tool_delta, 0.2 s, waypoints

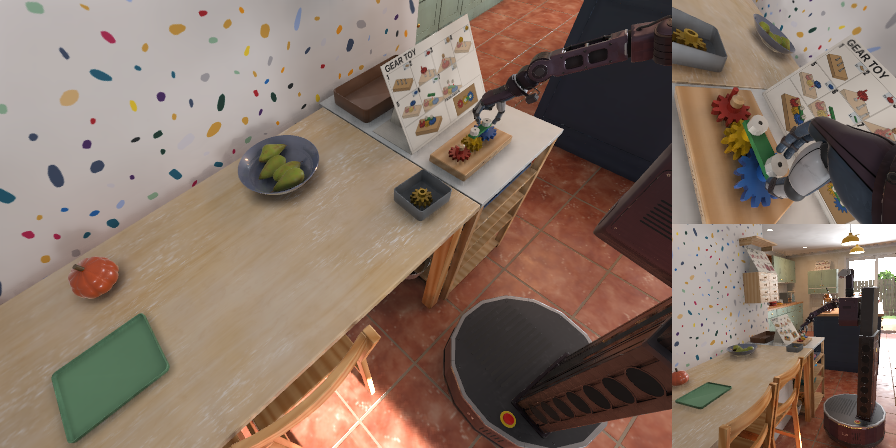R 404 712 886, 1 100 0, -94 1 33, 32, tips 12 17 104, 20 62 105, 5 62 105, -8 34 56, -18 33 50. Base. Camera 809, -9 81 59, 99 11 0

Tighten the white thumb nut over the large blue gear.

R500500501500500461499t500499500i500501500m500500500r500500499l500500500 B500500500
